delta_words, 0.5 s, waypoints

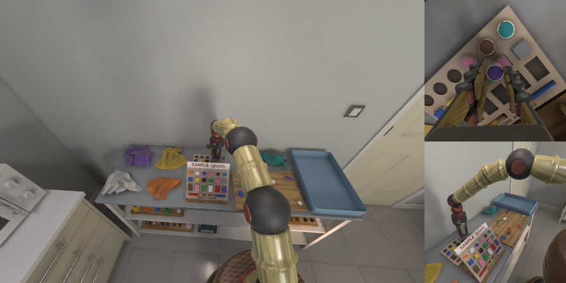R 34 875 748, 1 100 0, 74 -1 -67, 24. Base. Camera 1742, 0 69 72, 100 0 0

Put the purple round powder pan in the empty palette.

R left 69 down 10 away 37 ccw 1 close 5 B500500500
